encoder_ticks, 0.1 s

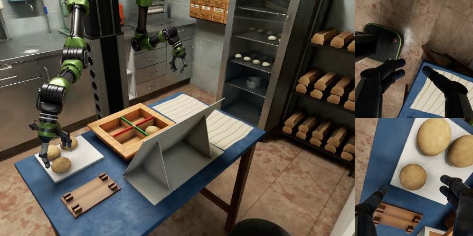R joints 38 42 53 -14 -59 -156, 603 -659 86, -1 4 -100, -52 85 4, 100, tips 0 -59 145, 12 58 147, -12 58 147. L joints -2 -20 140 -11 -81 -165, 371 232 129, 0 0 -100, 97 26 0, 32, tips 0 25 146, 12 -24 146, -12 -24 146. Torso joints 698. Base. Camera 1427 -855 731, -58 61 -54, 70 71 3
2484,2521,2649,1888,1379,272,100,0,-59,145,12,58,147,-12,58,147,2030,1817,3641,1926,1125,167,32,0,25,146,12,-24,146,-12,-24,146,698,0,0,2048

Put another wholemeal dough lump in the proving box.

2482,2526,2603,1876,1416,286,84,0,-49,145,12,48,147,-12,48,147,2030,1818,3641,1926,1124,167,32,0,25,146,12,-24,147,-12,-24,147,698,0,0,2048
